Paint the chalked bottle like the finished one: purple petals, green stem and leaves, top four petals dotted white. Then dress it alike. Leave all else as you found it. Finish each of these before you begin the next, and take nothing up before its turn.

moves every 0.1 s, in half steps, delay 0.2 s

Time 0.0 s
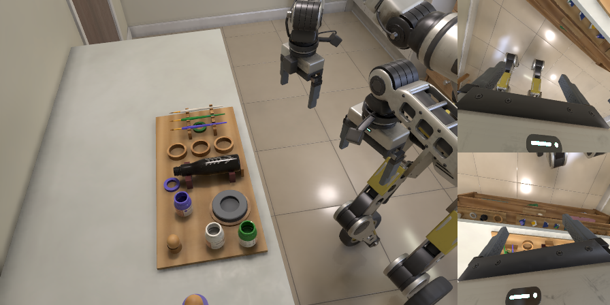C548 R537648433500600500549500413110e562579500 L564648370500600500452500588110e597604307

hold
R500496500 L500496500
R500484500e500484500 L500484500e500484500
R500470500e500468500 L500470500e500468500
R500458500e500460500 L500458500e500458500
R500450500e502458501 L500450500e500456500
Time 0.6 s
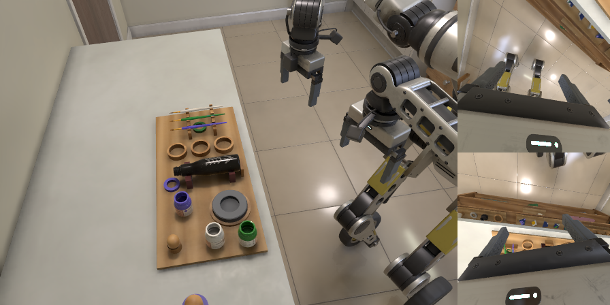C548 R537644433500600500548500413110e562575500 L564643370500600500452500587110e597600307

R500450500e503456500 L500450500e499454502
R500456500e502458501 L500456500e500458500
R500462500e500460500 L500462500e500460500
R500464500e498460499 L500464500e500462500
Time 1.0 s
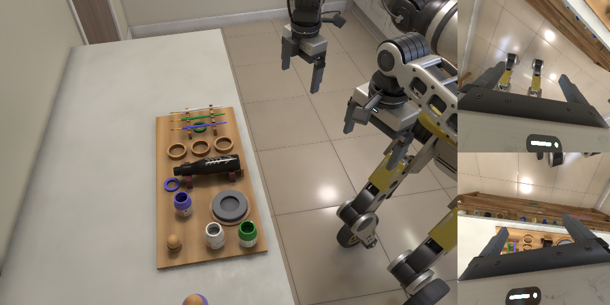C548 R537634434500600500548500413110e563566500 L564633370500600500452500587110e597590307

R500462500e500460500 L500460500e500460500
R500460500e500462500 L500460500e500460500
R500462500e500462500 L500464500e500462500
R500464500e500462500 L500464500e500464500
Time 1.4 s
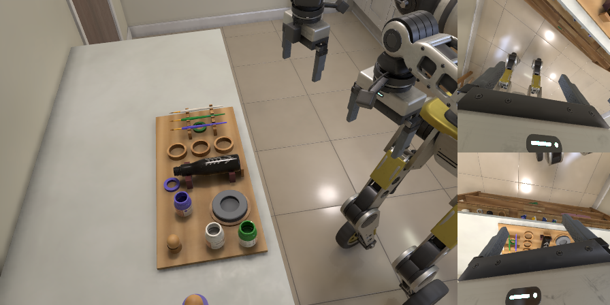C548 R537624434500600500548500413110e563557500 L564624370500600500452500587110e597581307

R500470500e497464500 L500468500e500466500
R500480500e496472499 L500480500e500474500
R500494500
hold
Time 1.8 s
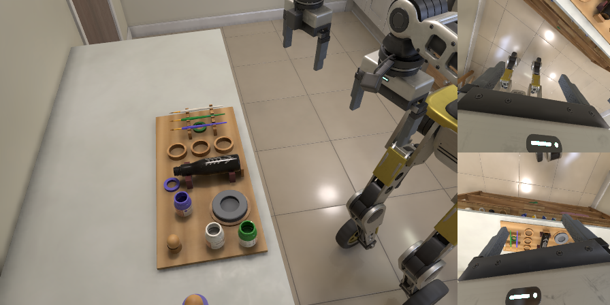C548 R537619433500600500549500413110e562549500 L564618370500600500452500588110e597574307

hold
hold
hold
B503500498
B512500492
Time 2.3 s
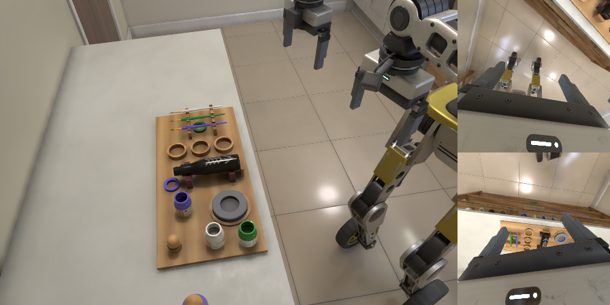C548 R537619434500600500548500413110e562549500 L564618370500600500452500588110e597574307

B526500483
B541499474
R496502499 B551498467
B557498463
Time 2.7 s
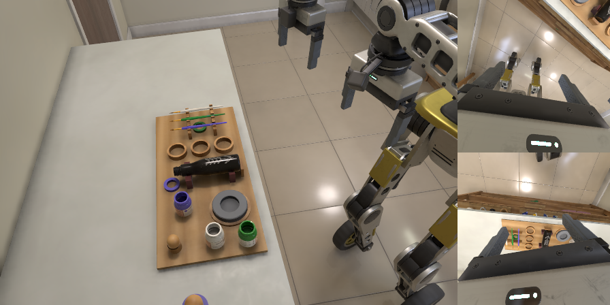C548 R528619434500600500543500410110e558549499 L550618369500600500457500590110e583574305

L499500502 B559498461
B557498463
B550498467
B540499473
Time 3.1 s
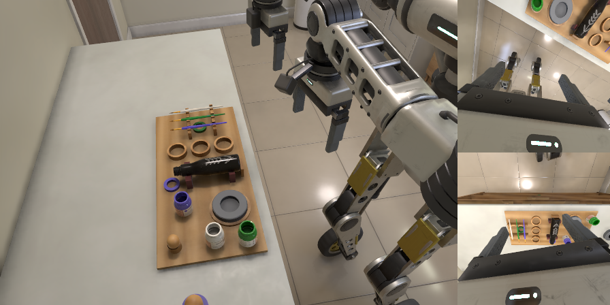C548 R511619435500600500534500406110e546549497 L526618369500600500466500594110e549574301

B528500481
B513500491
hold
hold
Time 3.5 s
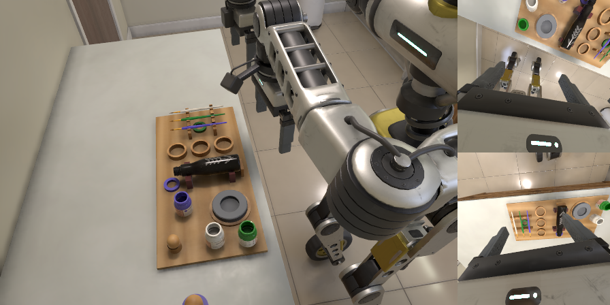C548 R501619437500600500528500404110e540549496 L512618370500600500472500596110e531574301

hold
hold
hold
hold
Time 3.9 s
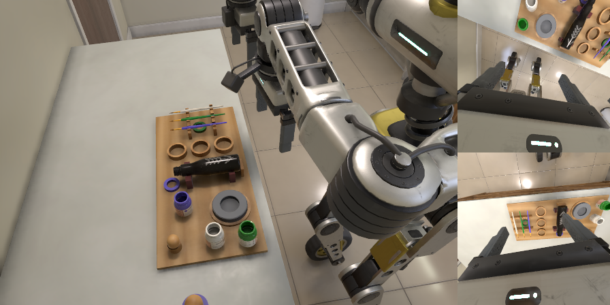C548 R502619437500600500528500404110e541549496 L513618370500600500472500596110e532574301

hold
R499500502
R493504505500496503500
R487506513502490507500
R478510521502484510500e508506506
R470514527504478514500e512506507
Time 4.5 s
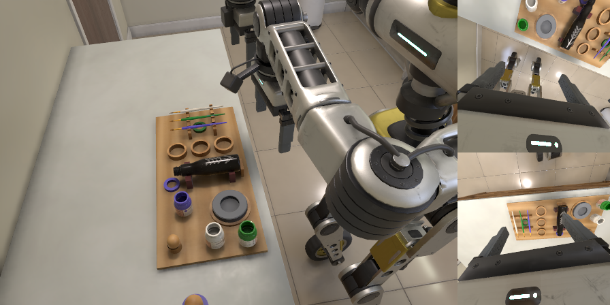C548 R501620438498600500530501405110e541551497 L513618370500600500472500596110e532574301

R465518533507472516500e513516513
R460522539510466519500e514520514
R454524545513458521500e517522517
R453526547516452521500
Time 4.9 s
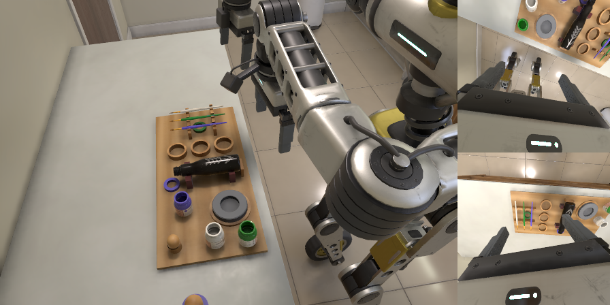C548 R493624446485599504550510414110e544554500 L513618370500600500472500596110e532574301

R453528547521448522500
R453530547526442522500e514532514
R456530541532436521500e511540515
R456532534536432519500e508540512
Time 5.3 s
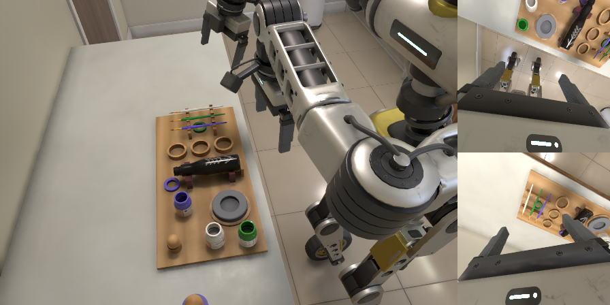C548 R483629455469595508573529438110e547560503 L513618370500600500472500596110e532574301

R457534527540428518500e504542511
R460532516544426519500e502542510
R464530506547424518500e501542506
R467530493550424515500e498542506
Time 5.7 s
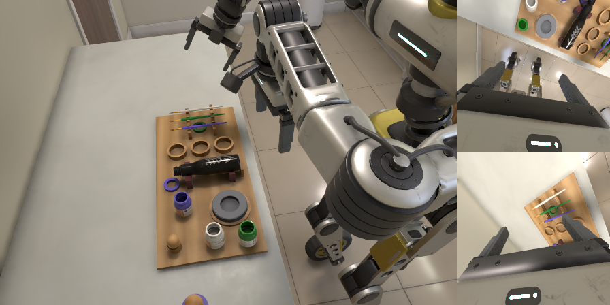C548 R474636462451586512586550493110e548569506 L513618370500600500472500596110e532574301

R470528483551426517500e492540501
R475526474551426517500e487536500
R480522465551428517500e488532495
R482516462551434517500
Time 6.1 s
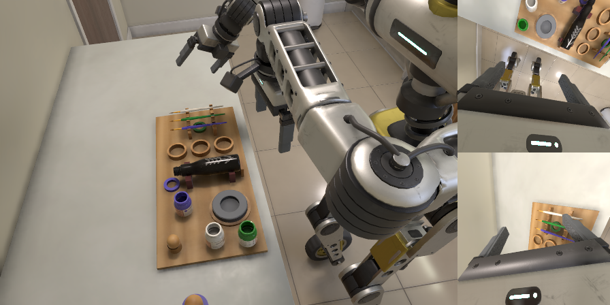C548 R466644459432573507559548565110e547578506 L513618370500600500472500596110e532574301

R488516459547440516500
R490514458543444515500
R495512459538452514500
R497508463533460514500e490516497
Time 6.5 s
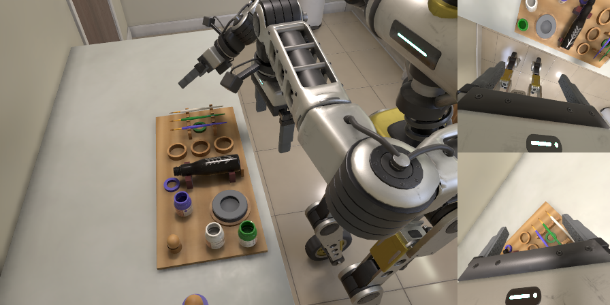C548 R463647450423563497515523596110e544584505 L513618370500600500472500596110e532574301

R499506470525468510500e488506495
R498502477519476508500e488500498
R500502484512484505500
hold
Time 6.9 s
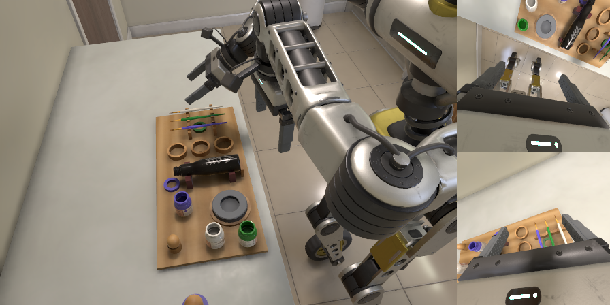C548 R463649444419558490491504600110e542586504 L513618370500600500472500596110e532574301

hold
hold
R500502500500500500500
hold
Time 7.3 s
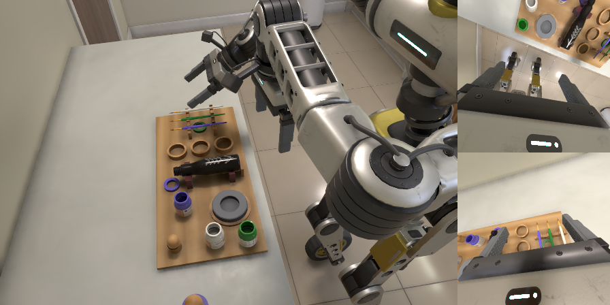C548 R463649442419558488486500599110e542587504 L513618370500600500472500596110e532574301

R500504500500500500460 L504498498
R502520501500500500460 L518492497
R503538500500500500460 L539482494
R503550500500500500460 L563472487
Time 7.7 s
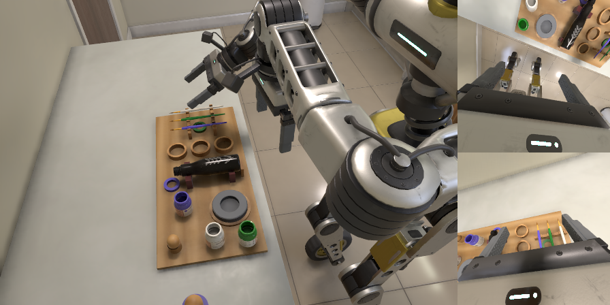C548 R463651442419557488486500599077e541587504 L515617370500600500472500596110e532574300

R503556500500500500460 L581462484e519452474
R503558500500500500484 L589460483e522444474
R504558498 L592458483e519456480
R504560498 L589458483
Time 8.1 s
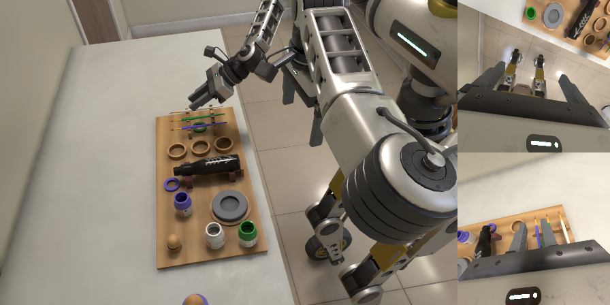C548 R463664442419557488486500599024e539593502 L534609366499600500472500596110e536566295

R503560500 L581464484
R502558501 L552478491
R500550500 L520492498
R500530500 L503498500
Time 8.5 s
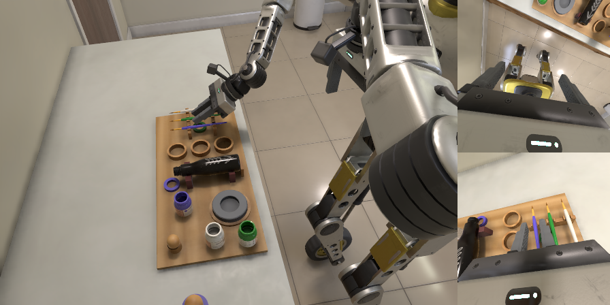C548 R464676442419557488486500599024e536600499 L547603363499600500472500596110e539559293

hold
hold
hold
R500508500500502500500
R500518500
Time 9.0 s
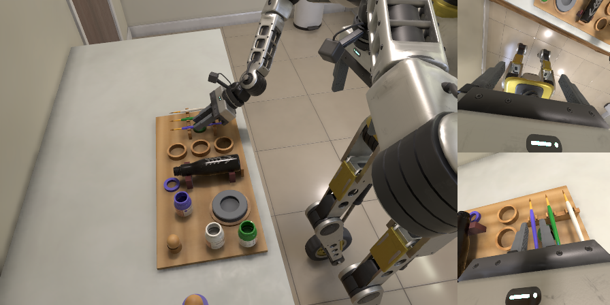C548 R464680442419557488486500599024e536603497 L548602363500600500472500596110e539559293

R500522500
R500518500
R500510500
hold
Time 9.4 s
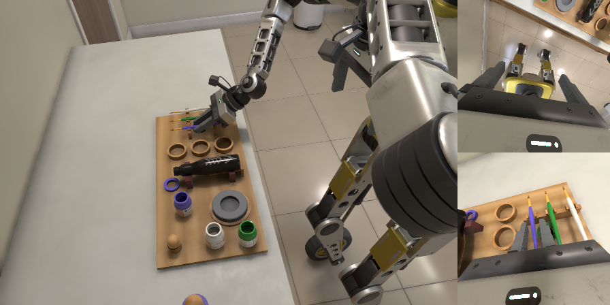C548 R464683442419557489487500599024e535605496 L548603363500600500472500596110e539559293

hold
R500500500500500500476
hold
hold
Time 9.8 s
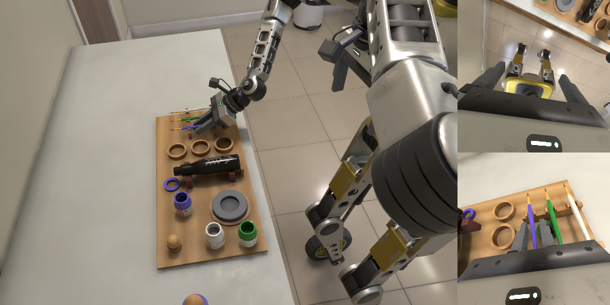C548 R464684442419557489487500599022e535606496 L548603363500600500472500596110e539559293

hold
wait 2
R500478500
R500454497498502499500
R500434482499504492500
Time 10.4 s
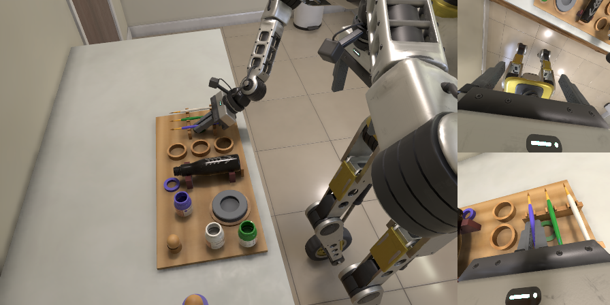C548 R464681442419558489487500599007e535605497 L548603363500600500472500596110e539559293

R501426464500506482500
R502446447499508473500 L500500500
R504472433497510466500
R504486426497510463500
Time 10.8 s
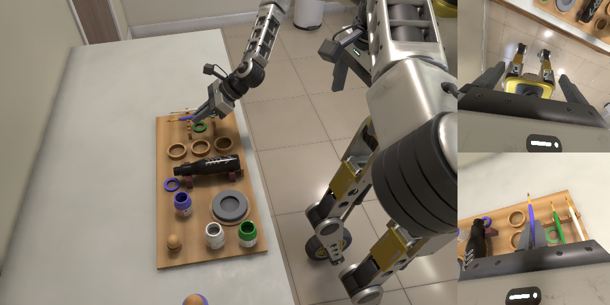C548 R464668433428569493492503600007e533599497 L548603363500600500472500596110e539559293

R507488425497510463500
R508488428497512463500e441512446
R508486428497512463500
R509486427497512463500
